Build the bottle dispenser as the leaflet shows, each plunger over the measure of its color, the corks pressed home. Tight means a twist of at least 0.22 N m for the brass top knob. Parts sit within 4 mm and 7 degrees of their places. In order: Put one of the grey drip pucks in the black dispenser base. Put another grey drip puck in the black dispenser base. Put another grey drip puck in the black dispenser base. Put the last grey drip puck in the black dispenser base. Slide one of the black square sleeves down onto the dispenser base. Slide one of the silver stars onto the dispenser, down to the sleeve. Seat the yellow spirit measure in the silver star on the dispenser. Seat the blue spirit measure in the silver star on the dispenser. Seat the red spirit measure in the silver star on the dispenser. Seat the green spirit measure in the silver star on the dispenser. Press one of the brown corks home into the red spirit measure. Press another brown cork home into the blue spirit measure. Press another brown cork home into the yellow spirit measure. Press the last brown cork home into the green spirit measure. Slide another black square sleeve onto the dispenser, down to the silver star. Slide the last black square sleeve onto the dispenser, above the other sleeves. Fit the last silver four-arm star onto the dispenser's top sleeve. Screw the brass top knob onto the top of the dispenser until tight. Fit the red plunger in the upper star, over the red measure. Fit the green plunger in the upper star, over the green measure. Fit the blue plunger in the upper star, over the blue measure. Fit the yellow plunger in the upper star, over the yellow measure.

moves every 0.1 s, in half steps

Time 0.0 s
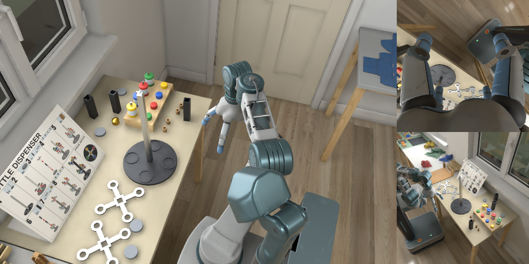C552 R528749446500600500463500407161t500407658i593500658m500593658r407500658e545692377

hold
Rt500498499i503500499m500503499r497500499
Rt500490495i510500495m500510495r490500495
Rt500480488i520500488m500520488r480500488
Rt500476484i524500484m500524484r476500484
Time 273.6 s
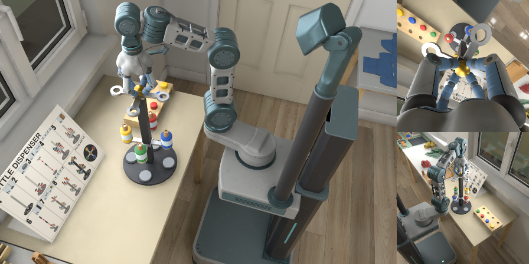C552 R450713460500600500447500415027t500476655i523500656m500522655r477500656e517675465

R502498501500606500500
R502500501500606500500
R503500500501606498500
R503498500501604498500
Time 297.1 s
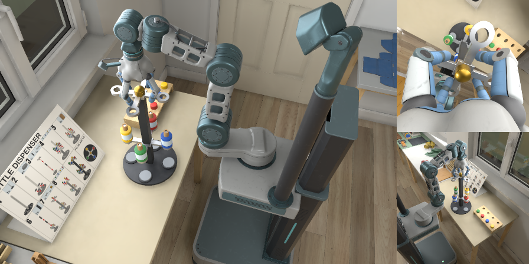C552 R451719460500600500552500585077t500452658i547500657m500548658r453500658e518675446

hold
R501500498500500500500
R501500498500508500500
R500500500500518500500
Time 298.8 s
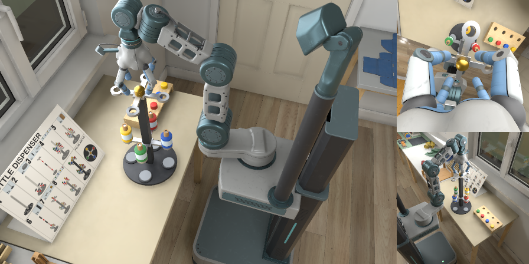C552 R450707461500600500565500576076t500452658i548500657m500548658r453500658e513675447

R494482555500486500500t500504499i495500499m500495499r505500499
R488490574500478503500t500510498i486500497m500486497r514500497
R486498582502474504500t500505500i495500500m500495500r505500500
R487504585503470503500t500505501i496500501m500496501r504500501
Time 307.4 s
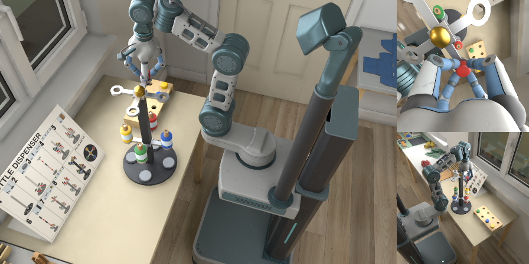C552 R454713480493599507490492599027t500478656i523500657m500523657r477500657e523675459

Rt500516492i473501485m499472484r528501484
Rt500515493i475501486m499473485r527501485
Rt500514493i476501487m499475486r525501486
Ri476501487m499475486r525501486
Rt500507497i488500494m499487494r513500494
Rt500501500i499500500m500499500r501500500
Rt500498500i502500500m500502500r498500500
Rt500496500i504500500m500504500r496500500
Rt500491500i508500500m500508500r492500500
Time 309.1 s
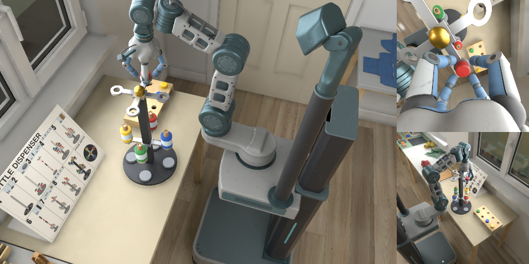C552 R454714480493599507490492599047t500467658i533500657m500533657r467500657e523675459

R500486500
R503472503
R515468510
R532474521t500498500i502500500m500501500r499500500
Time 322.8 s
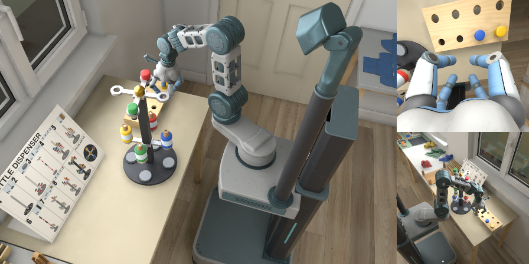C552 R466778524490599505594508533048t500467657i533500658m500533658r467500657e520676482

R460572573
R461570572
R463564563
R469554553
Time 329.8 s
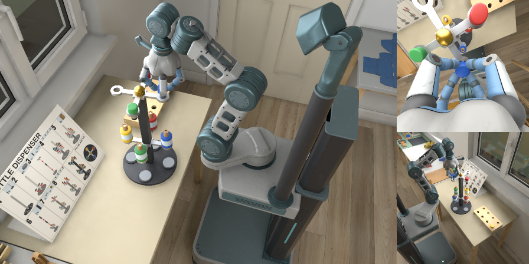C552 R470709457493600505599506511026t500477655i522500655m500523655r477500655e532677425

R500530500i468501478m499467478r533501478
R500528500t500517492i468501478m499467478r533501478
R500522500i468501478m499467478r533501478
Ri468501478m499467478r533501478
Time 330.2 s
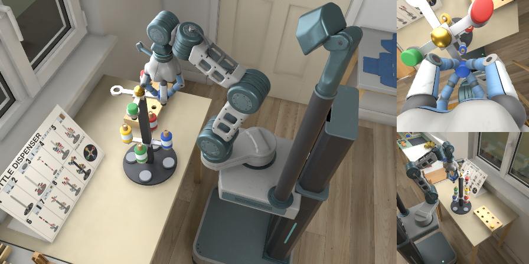C552 R470714457493600506599507510026t500477655i522500655m500522655r477500655e534678423

Ri468501479m499467478r533501478
Ri468501478m499467478r533501478
Ri468501478m499467478r533501478
Rt500513494i475501485m499474485r526501485
Rt500504498i491500496m500491496r509500496
Rt500499500i501500500m500501500r499500500
Rt500497500i503500500m500503500r497500500
Rt500496500i504500500m500504500r496500500
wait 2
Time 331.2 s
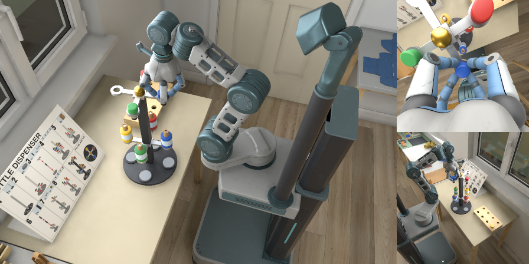C552 R470715457493600506599506511035t500473655i526500655m500527656r473500655e534678423

Rt500497501i504500501m500504501r497500501
Rt500496501i505500501m500505501r496500501
Rt500496502i505500502r495500502
Rt500497501i504500501m500504501
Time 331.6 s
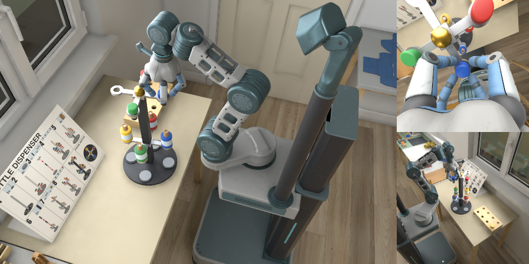C552 R470715457493600506599506511045t500468657i532500657m500532657r468500657e534678423

Rt500498501i503500501r497500501
hold
hold
R502482501t500499500
R497464503
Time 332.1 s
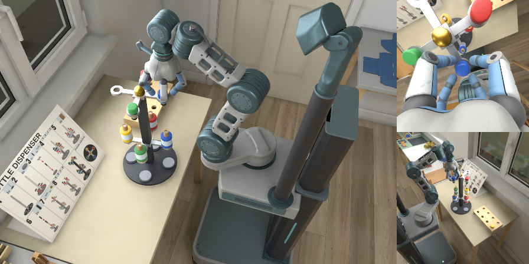C552 R470712457493600506599506511047t500467657i533500657m500533657r467500657e533678423

R484448510
R468444517
R441456534
R418474549
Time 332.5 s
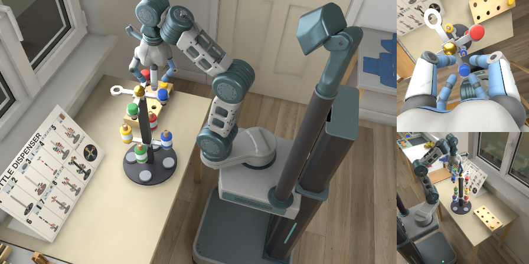C552 R461702462493600506599506511048t500466657i533500657m500533657r467500657e523675430

R406494557
R405506559
R408516561500498503500
R408524564
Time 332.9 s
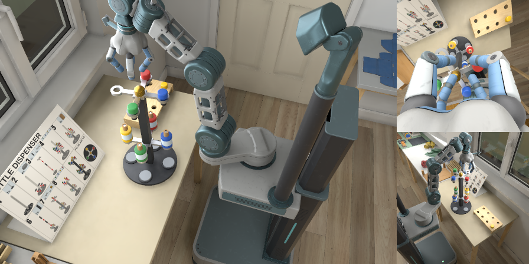C552 R442703475493600506599506512048t500466657i533500657m500533657r467500657e504676443

R412532565
R415538568
R426544571
R435552576500498503500
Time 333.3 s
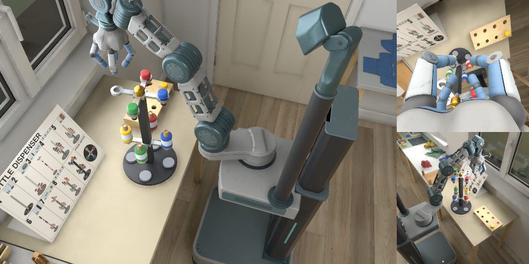C552 R425712489493600506599506512048t500466657i533500657m500533657r467500657e487682457

R452560580
R471566582
R494572583
R511576581503498503500
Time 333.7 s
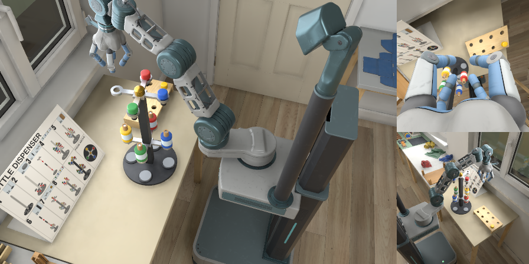C552 R420724504493600505599507513048t500466657i533500657m500533657r466500657e482687466

R527576577
R535574573e540480528
R542574571e539480532
R548576576e530490527
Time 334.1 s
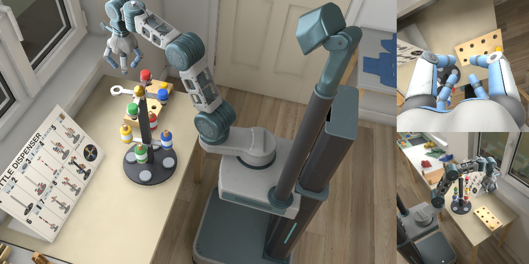C552 R427740520492599506599507514048t500466657i533500657m500533657r466500657e489684472

R548574568502498501500e519498524
R547572565e515502526
R550574568e514504530
R553574567e513508534
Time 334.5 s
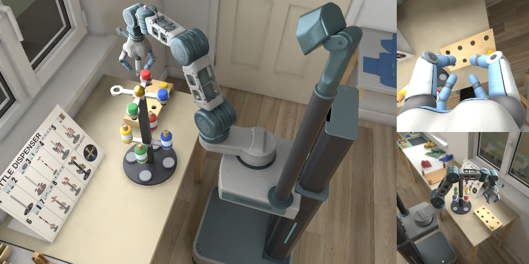C552 R437756534491599506599508514048t500466657i533500657m500533657r466500657e492684478

R551574563502498501500e511510537
R550574562e508514540
R550576562
R548578561
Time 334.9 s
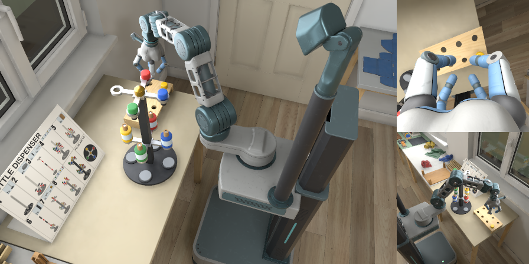C552 R450774550491599506598508515048t500466657i533500657m500533657r466500657e494687487

R547582557502500501500
R545582553
R537580543
R529574534
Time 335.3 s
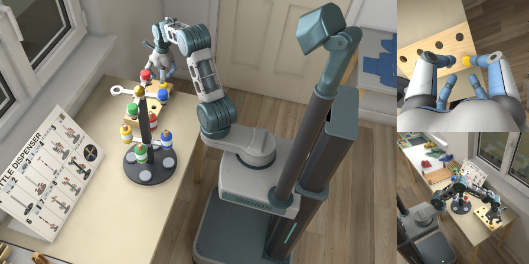C552 R458792560491599507598508516048t500466657i533500657m500533657r466500657e495693498

R516560521
R508542509
R503522503
hold
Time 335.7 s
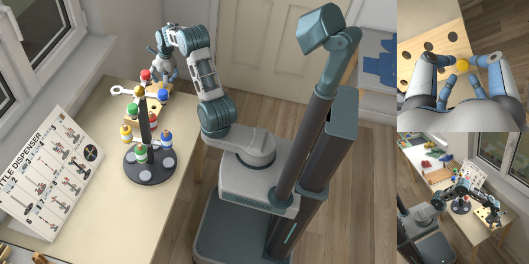C552 R460800562490599507598508516048t500466657i533500657m500533657r466500657e495697503

hold
hold
hold
R498514499
R498530499500498500500t500505500i494500500m500495500r506500500
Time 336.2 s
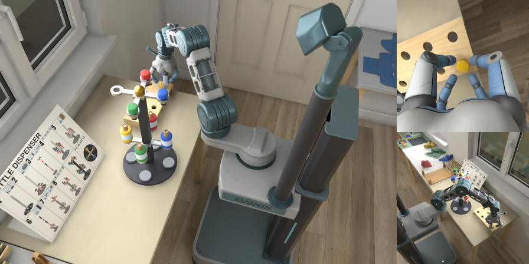C552 R460800562490599507598508516048t500466657i533500657m500533657r466500657e495697503

R498536499t500511500i488500500m500489500r512500500
R500532500t500511500m500489500
R501518498t500502499i495500498m500495498r505500498
Rt500509495i484500492m500484492r516500492
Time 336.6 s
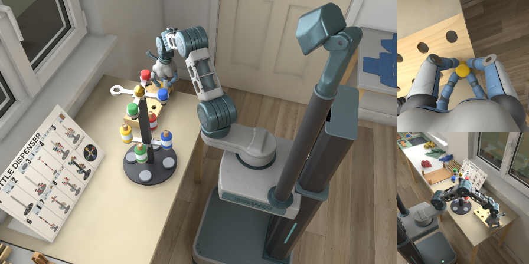C552 R460807562490599507598508516031t500475657i525500657m500525657r475500657e493700505

Rt500518490i471500483m500472484r529500483
Rt500524487i464500476m500465477r536500476
R500500500t500522488i465500477r535500477
Rm500466478r535500477
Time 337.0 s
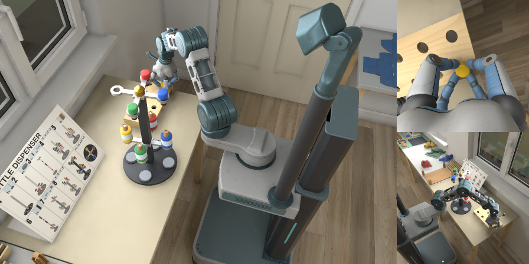C552 R460807562490599507598508516026t500478655i522500656m500522656r477500656e493700505

hold
hold
R500482500
R500464500
R500450500
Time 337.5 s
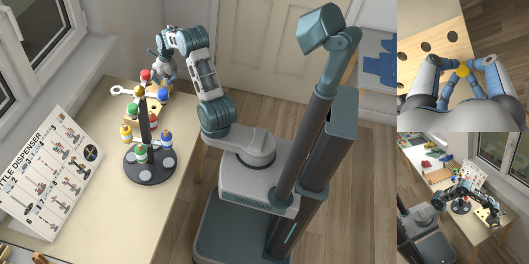C552 R460802562490599507598508516026t500478655i522500656m500522656r477500656e494699504

R498444499
R491432492
R484422482
R474414466
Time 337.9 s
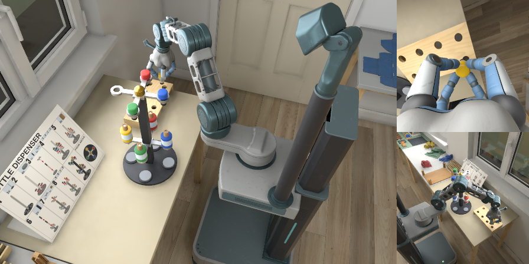C552 R457787559490599507598509516026t500478655i522500656m500522656r477500656e496693498

R466412456
R461414450
R460416448
R459416446
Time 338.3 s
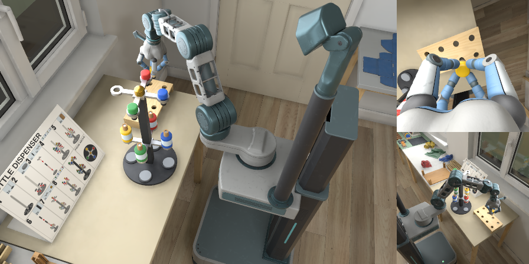C552 R449768548490599508598508516026t500478655i522500656m500522656r477500656e496686487

R459418443
R460418441
R460420441
R462420440
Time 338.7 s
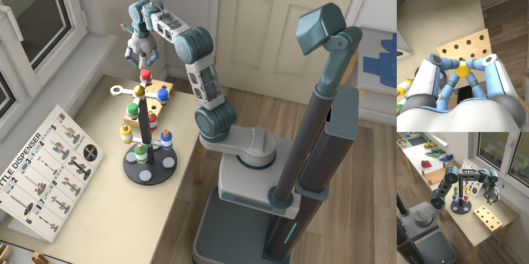C552 R441751536490599508598508516026t500478655i522500656m500522656r477500656e495683478

R463420438499500502500
R467422434
R470424433
R473432436
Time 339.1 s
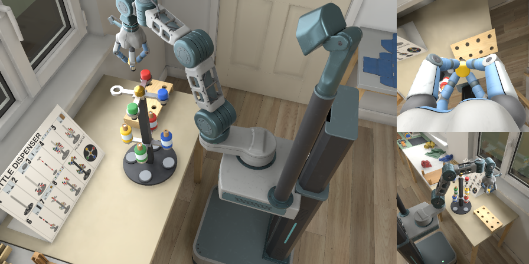C552 R434734522489599507598509517026t500478655i522500656m500522656r477500656e495681472

R476440438498498499500e509490505
R481442435498492499500e518488515
R486442426498486499500e516490508
R489442416498480499500
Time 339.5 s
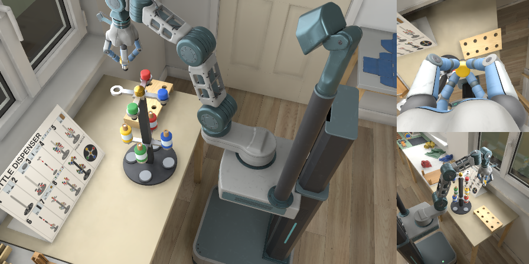C552 R430721507490599507597508523026t500478655i522500656m500522656r477500656e497679472

R489442410498474499500
R493444408498472499500
R497448407498472499500
R502452403498472499500t500520489i465501477r535501477
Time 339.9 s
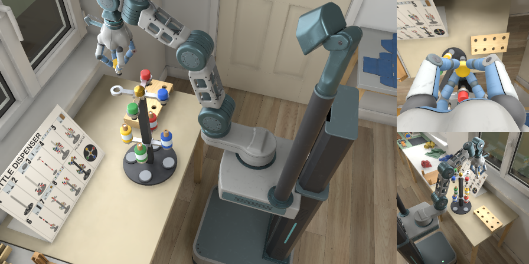C552 R429709487489599504590508542026t500478655i522500656m500522656r477500656e497678466

R505456403498472499500
R506462409498476499500
R506472417498480499500
R506484433498486499500
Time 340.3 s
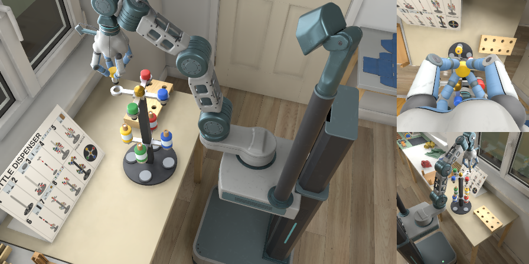C552 R430702468490599502582507557026t500478655i522500656m500522656r477500656e496678459

R506494455498492499500
R505500475498496499500
hold
R500502497
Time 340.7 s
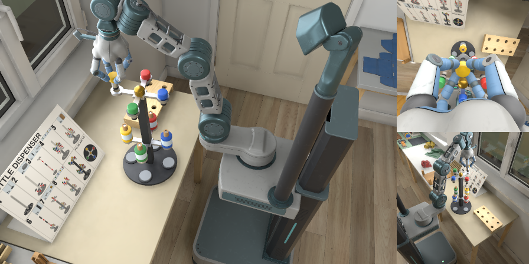C552 R431702463490599501580507559026t500478655i522500656m500522656r477500656e497678456

hold
hold
R502508501501500498500
R503518503
